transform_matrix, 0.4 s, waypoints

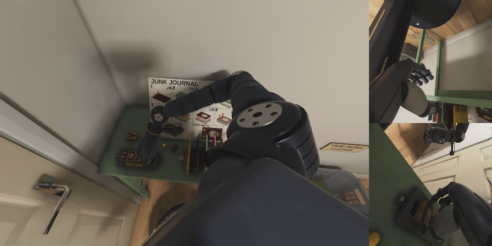R 399 -141 41, 35 21 -91, -57 82 -3, 30, tips 15 16 124, 16 76 125, 6 45 63, -10 43 56, -22 42 51. L 143 88 -29, 41 -91 5, 44 25 86, 50, tips 15 -14 124, 21 -79 125, 4 -79 125, -12 -80 122, -27 -82 109. Base. Head -49 54. Camera 98 -55 664, 39 -44 -81, -75 -66 0
right matrix: -0.741 -0.575 0.348 0.399 -0.535 0.818 0.212 -0.141 -0.406 -0.029 -0.913 0.041; gripper: 0.030; thumb: 0.015 0.016 0.124; index: 0.016 0.076 0.125; middle: 0.006 0.045 0.063; ring: -0.010 0.043 0.056; little: -0.022 0.042 0.051
left matrix: 0.799 0.436 0.414 0.143 0.336 0.248 -0.909 0.088 -0.499 0.865 0.052 -0.029; gripper: 0.050; thumb: 0.015 -0.014 0.124; index: 0.021 -0.079 0.125; middle: 0.004 -0.079 0.125; ring: -0.012 -0.080 0.122; little: -0.027 -0.082 0.109
base: 0.000 0.000 0.000
head: -0.854 0.944

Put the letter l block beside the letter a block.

right matrix: -0.750 -0.575 0.327 0.401 -0.525 0.818 0.236 -0.143 -0.403 0.006 -0.915 0.032; gripper: 0.015; thumb: 0.016 0.034 0.121; index: 0.017 0.059 0.122; little: -0.021 0.041 0.051
left matrix: 0.805 0.428 0.410 0.143 0.334 0.245 -0.910 0.089 -0.491 0.870 0.054 -0.028; thumb: 0.015 -0.014 0.125; index: 0.021 -0.079 0.126; middle: 0.004 -0.078 0.125
base: 0.000 0.000 0.001
head: -0.853 0.944
